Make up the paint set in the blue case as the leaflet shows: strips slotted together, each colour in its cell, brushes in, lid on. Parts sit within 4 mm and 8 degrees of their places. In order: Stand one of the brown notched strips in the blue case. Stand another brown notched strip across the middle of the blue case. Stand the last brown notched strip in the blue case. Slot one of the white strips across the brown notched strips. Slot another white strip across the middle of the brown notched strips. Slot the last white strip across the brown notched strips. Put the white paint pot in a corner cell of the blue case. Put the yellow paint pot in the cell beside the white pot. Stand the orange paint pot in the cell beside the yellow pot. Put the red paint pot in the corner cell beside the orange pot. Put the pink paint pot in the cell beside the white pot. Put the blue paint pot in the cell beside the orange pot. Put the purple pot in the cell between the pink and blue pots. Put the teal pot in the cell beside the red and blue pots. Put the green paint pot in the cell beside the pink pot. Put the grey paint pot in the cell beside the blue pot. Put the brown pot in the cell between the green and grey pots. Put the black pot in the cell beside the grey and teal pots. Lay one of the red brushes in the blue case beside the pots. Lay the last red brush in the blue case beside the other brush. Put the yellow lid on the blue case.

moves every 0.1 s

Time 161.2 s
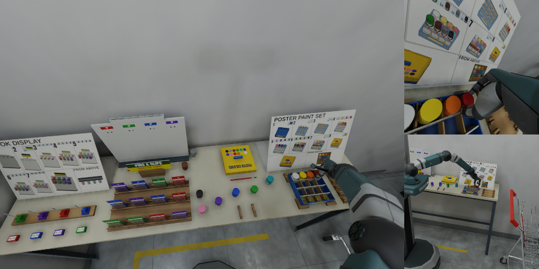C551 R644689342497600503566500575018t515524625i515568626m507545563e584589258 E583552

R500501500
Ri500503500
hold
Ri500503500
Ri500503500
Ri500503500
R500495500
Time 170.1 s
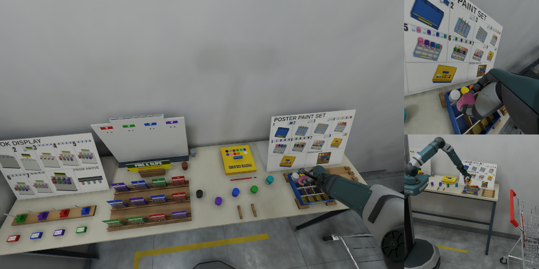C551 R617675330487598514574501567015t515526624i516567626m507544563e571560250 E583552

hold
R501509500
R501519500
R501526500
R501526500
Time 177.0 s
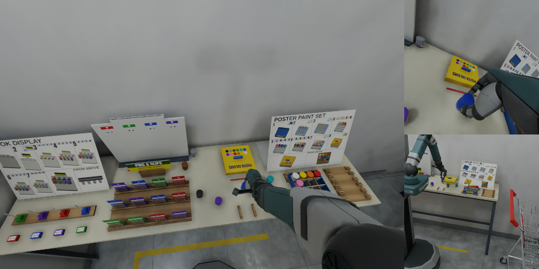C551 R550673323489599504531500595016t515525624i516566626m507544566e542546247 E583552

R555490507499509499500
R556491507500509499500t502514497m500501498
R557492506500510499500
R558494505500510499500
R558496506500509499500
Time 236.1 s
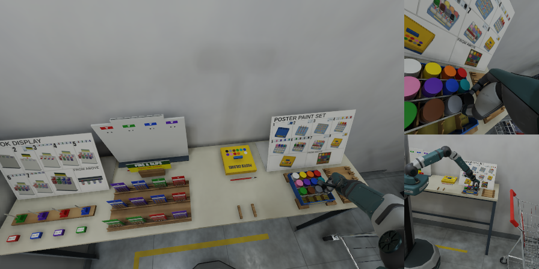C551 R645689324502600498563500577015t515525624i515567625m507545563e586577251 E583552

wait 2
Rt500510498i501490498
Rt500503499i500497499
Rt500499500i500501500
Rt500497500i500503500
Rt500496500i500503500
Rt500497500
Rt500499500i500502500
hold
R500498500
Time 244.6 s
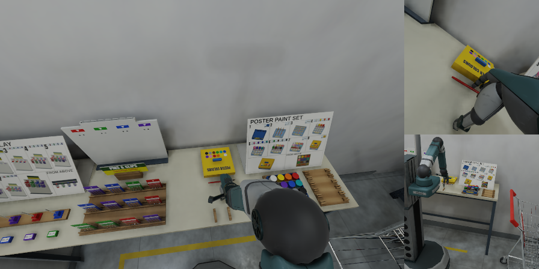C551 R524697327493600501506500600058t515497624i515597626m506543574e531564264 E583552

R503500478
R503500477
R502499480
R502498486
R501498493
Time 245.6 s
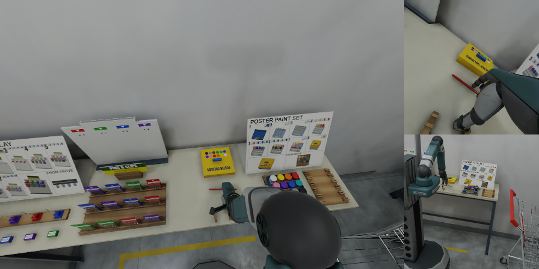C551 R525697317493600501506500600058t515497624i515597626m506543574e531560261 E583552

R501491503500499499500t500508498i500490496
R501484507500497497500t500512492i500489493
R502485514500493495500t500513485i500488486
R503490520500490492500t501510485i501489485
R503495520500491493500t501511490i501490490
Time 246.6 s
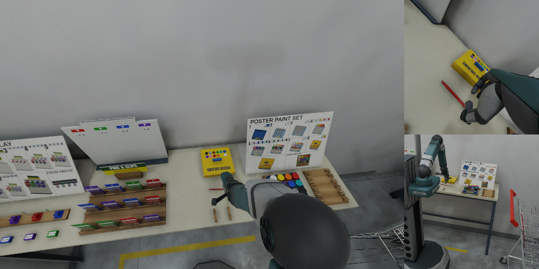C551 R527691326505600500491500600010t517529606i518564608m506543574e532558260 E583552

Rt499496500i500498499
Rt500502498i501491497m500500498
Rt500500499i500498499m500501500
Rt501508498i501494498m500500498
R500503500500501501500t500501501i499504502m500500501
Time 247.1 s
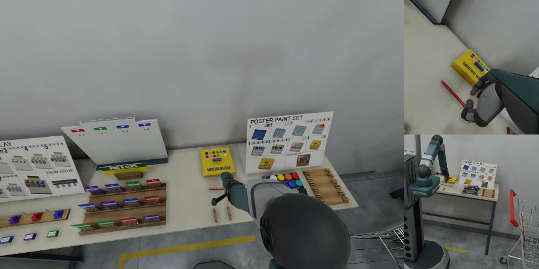C551 R527691326505600500491500600004t517532605i519558606m506544573e532558260 E583552

R499510501500503502500t500500501
R498518502500505504500
R498522502500504503500m500500501
R499521501500503502500
R500516500
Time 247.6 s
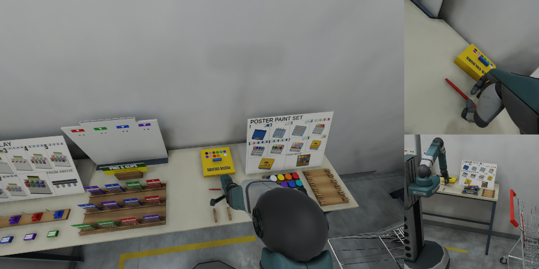C551 R526700327500600500497500600007t517531606i518563608m506543574e532565264 E583552

R500511499
R500505500
hold
hold
Rt500505500i500495500
hold
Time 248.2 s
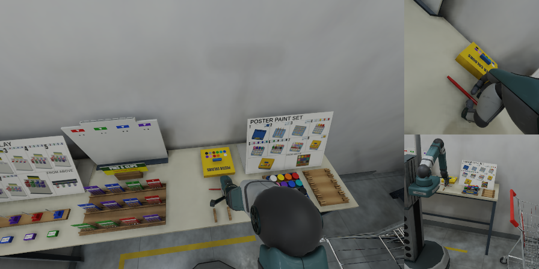C551 R526702327500600500497500600006t517532606i518562608m506543574e532567266 E583552

hold
Ri500495500
Rt500501500
Rt500502500i500495500
Rt500497500i500496500
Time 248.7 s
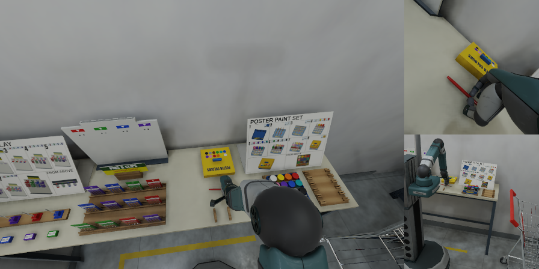C551 R526702327500600500497500600000t517536606i519555608m506543574e532567266 E583552

Rt500499499i500499499
R500501499t501502499i501499499m500500497
Ri500499499
R500501500m500500497
Rt500502499i500498499m500500497
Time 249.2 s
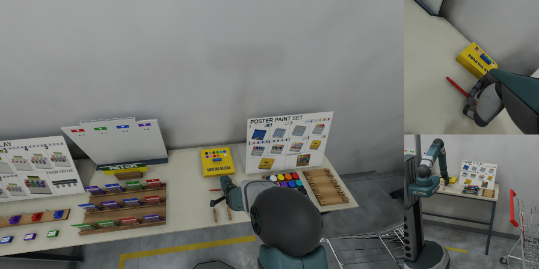C551 R526702327500600500497500600000t518536606i519553607m506544571e532567266 E583552

Rm500500497
Rm500500497
Rm500500497
hold
hold
R500500500
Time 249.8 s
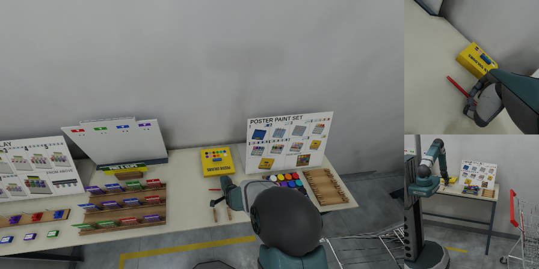C551 R526702327500600500497500600000t518536606i519553607m507544567e531567266 E583552

hold
R500501500
hold
hold
R500493500
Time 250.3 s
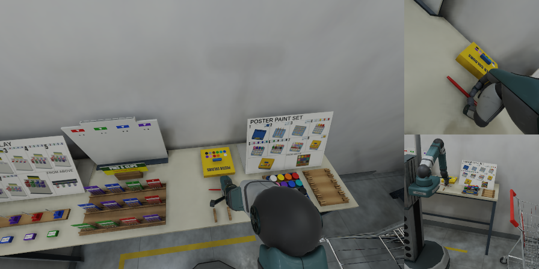C551 R526702327500600500497500600000t518536606i519553607m507544566e531567266 E583552

R499483498
R495474492501499500500
R490472484502498501500
R482476474503498502500
R476483466504497502500
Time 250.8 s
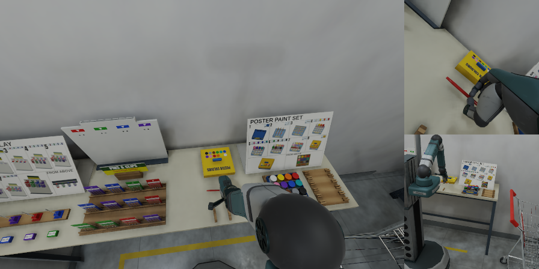C551 R522691321499600503495497600000t518536606i519553607m507544566e529557259 E583552

R473488461504496503500
R472490460504496503500
R474491463503496504500
R477492468503497504500
R482494475502497503500
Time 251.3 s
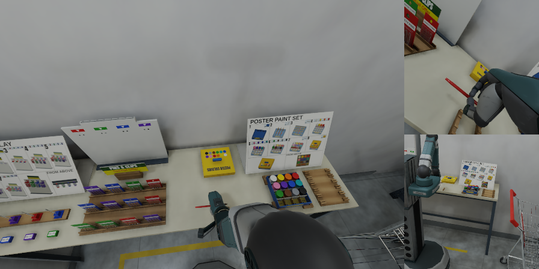C551 R509685303493599510489489599000t518536606i519553607m507544566e523550252 E583552

R487496483501498502500
R493498491
hold
hold
R499500500
R499500500500500500500
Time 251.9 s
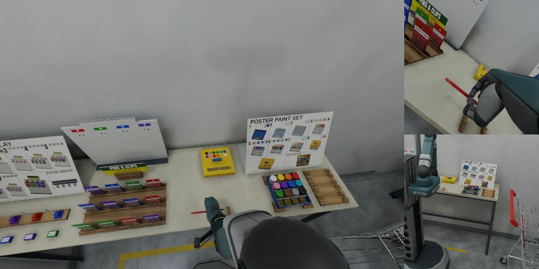C551 R506684298491599511488488599000t518536606i519553607m507544566e521549250 E583552

B505500500
B513500500
B524500500
B533500500
B542500500
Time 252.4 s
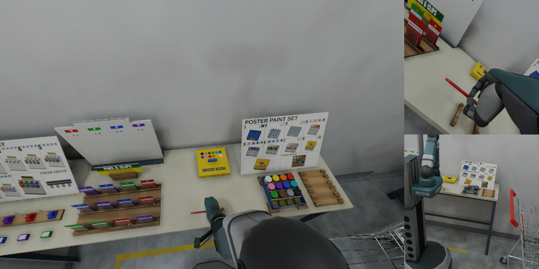C551 R506684298491599511487488599000t518536606i519553607m507544566e521549250 E583552

B550500500
B557500500
B563500500
B568500500
B571500500
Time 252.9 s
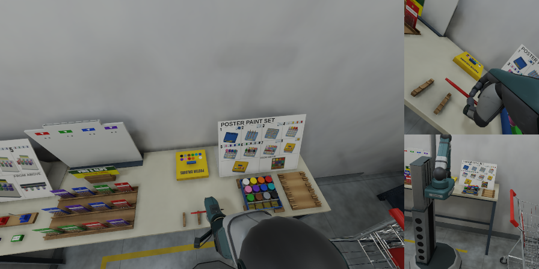C551 R506684298491599511487488599000t518536606i519553607m507544566e521549250 E583552

B573500500
B573500500
B572500500
B569500500
B565500500
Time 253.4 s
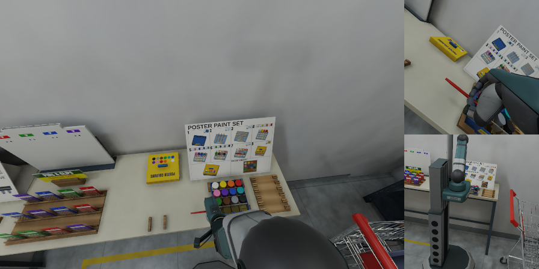C551 R505684298491599511487488599000t518536606i519553607m507544566e521549250 E583552

B559500500
B553500500
B546500500
B538500500
B528500500
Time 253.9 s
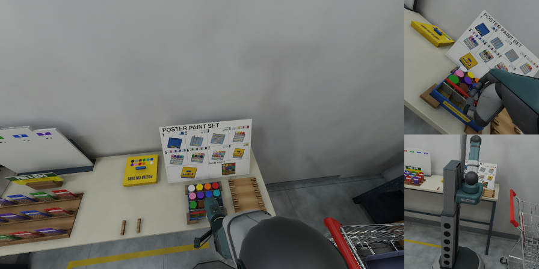C551 R505684298491599511487488599000t518536606i519553607m507544566e520549250 E583552

B518500500
hold
hold
hold
hold
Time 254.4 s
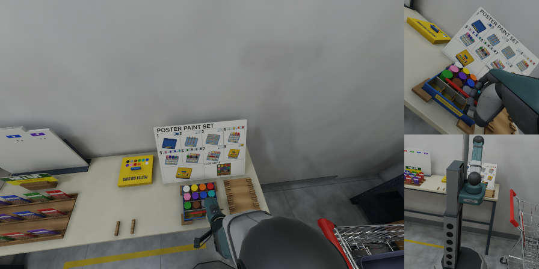C551 R505684298491599511487488598000t518536606i519553607m507544566e521549250 E583552

hold
hold
hold
R493505499500500501500
R486511499500499503500
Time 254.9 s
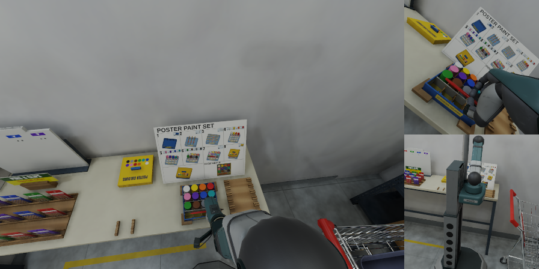C551 R504685298490599511487488598000t518536606i519553607m507544566e520549251 E583552

R485516500500499503500
R488517500
R493515499499500502500
R497510499500500501500
R499505499
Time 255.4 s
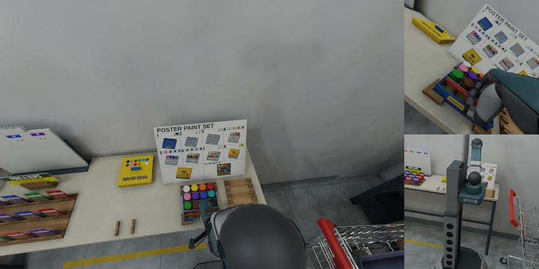C551 R499692298487599510487488598000t518536606i519553607m507544566e516556256 E583552

R500502499
hold
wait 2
Rt499501500
Rt500499500i500499500
Rt500498500i500502500
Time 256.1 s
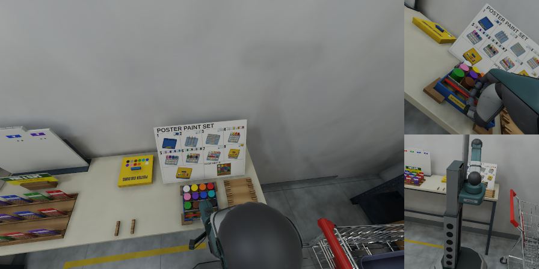C551 R499693298487599510487488598000t517536606i519553607m507544566e516557256 E583552

Rt500496500i499505500
R500500500t500496501i499506500
Rt500498500i499506500m500500502
Rm500501504
Rm500500506
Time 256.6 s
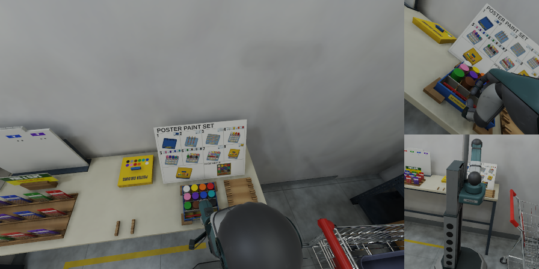C551 R499693298487599510487488598005t517532606i518560607m507544568e516557256 E583552

Rt500500501i499502501m500499503
Rm500500502
R500497500
R500491500i500501501
R500484500m500500501
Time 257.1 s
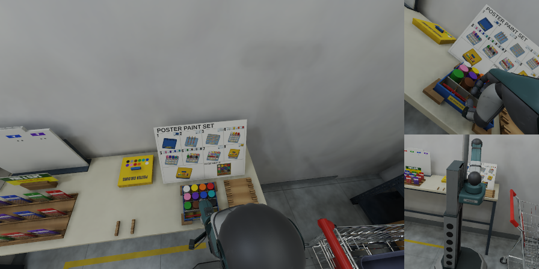C551 R499691298487599511487488598006t517532607i518562608m507544572e516555255 E583552

R500480499
R500480500m500500501
R500483500m500500501
R500489500
hold
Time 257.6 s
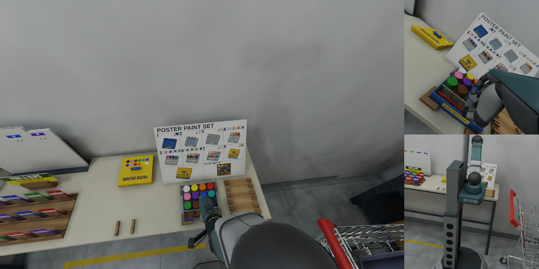C551 R499682298487599510487488598006t517532607i518562608m507543574e518548248 E583552

R500499500
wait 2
Rt500499501i500501502m499500501
Rt501492509i499509511m499501512
Rt501479516i498525516m498510532
Rt500465515i502536512m498538546
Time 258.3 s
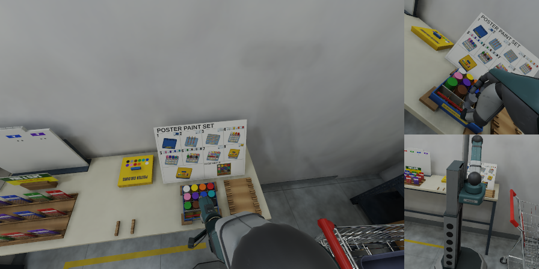C551 R499682298487599510487488598022t518523617i517575621m506544589e518548248 E583552

Rt498468507i504529504m498559536
Rt498479501m500551517
Rt498490499i502507499m501524502
Rt499495499m500509499
hold
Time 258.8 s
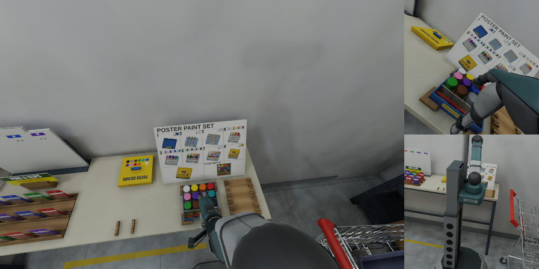C551 R499682298487599510487488598096t516489623i521605624m504604625e518548248 E583552

hold
R501491504498499498500t500502501i500497501m500498500
R501482509496498496500t499512501i500488501m500488500
R502474517493496493500m500488500
R503471522490494491500t500512501i501491499m500488500
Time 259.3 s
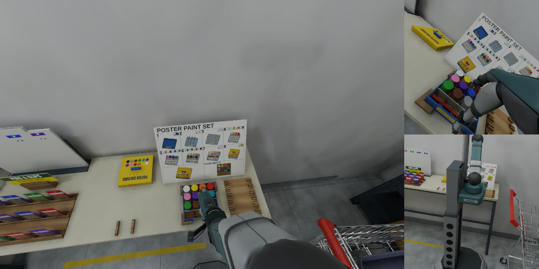C551 R500676302492600505484494598083t515496625i520593626m504596625e520543243 E583552

R504469526488492489500t500507499i501492499m500488500
R505469527487491489500t500506499i500497500m500495500
R505470527487492490500t500503499i500495500m500495500
R504474524488492492500t500503500i500497500
R503480518491494494500t500501500i500501500m500499500
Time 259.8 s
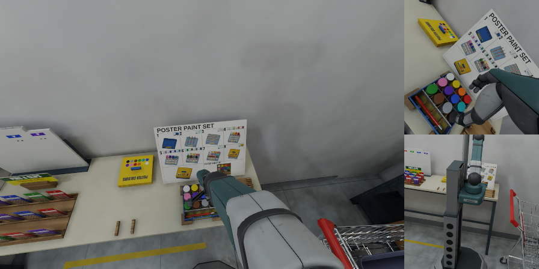C551 R503661314510598483471519594064t515506624i521585625m504585625e523539238 E583552

R503486512494496496500t500508500i500496500m500497500
R502493506497498498500t500503500i500499500m500499500
Rt500507500i500494500m500497500
Rt500499500i500501500m500501500
Rt500498500m500501500
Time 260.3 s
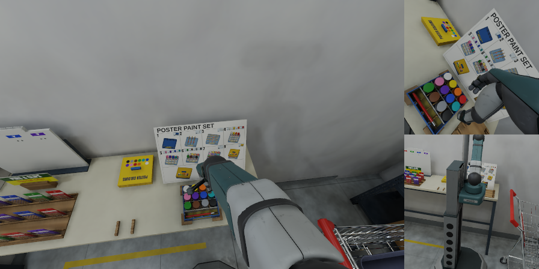C551 R504657317514596478468526591056t515512625i521583626m504584625e523540239 E583552

hold
B495500499
B487500497
B476500495
B466500493
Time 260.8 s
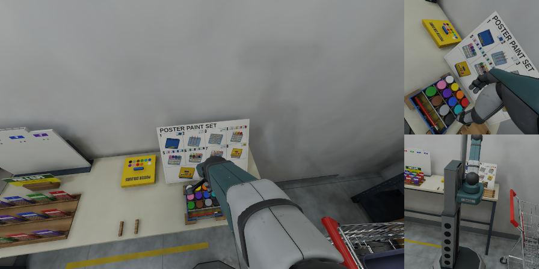C551 R503657317514597478468525591060t515510624i521584625m504584625e524540240 E583552

B457500491
B449501489
B442501487
B437501487
B432501487
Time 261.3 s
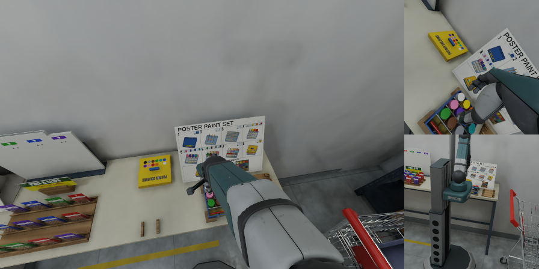C551 R503657317514597478468525591060t515510624i521584625m504584625e526540240 E583552

B429501486
B428501485
B428501485
B429501485
B432501486
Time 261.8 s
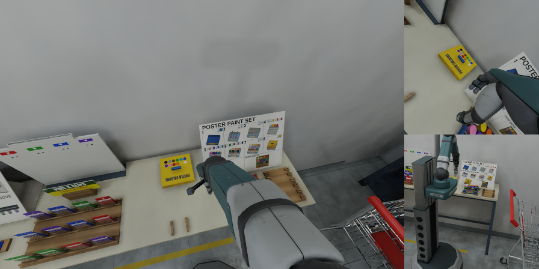C551 R504657317514597478468526591060t515510624i521584625m504584625e527540240 E583552

B437501487
B443501489
B449501490
B457500492
B467500494
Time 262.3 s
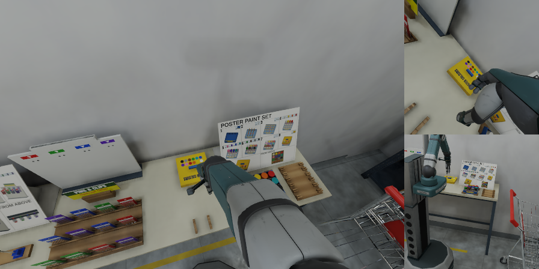C551 R504657317514597478468526591060t515510624i521584625m504584625e525540240 E583552

B477500495
B487500496
B494500499
B492500502
B483500504
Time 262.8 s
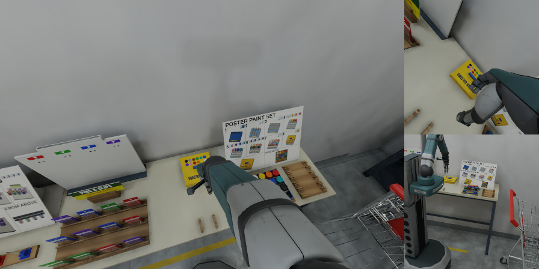C551 R503657317514597478468525591060t515510624i521584625m504584625e523540239 E583552

B472500507
B462500510
B454500512
B446499514
B440499516
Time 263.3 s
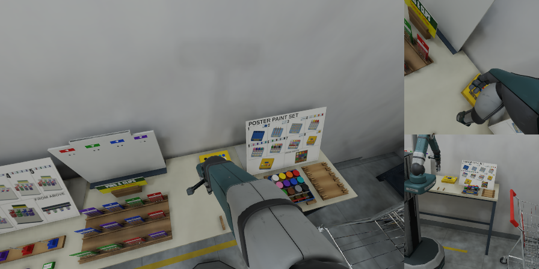C551 R503657317514597478468525591060t515510624i521584625m504584625e526540240 E583552

B434499516
B430499516
B428499518
B427499518
B428499518
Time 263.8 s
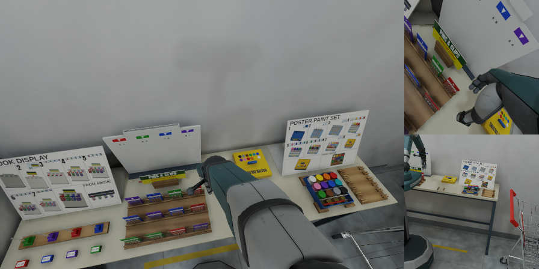C551 R504657317514597478468526591060t515510624i521584625m504584625e527540240 E583552

B430499517
B434499516
B439499515
B446499514
B453499511
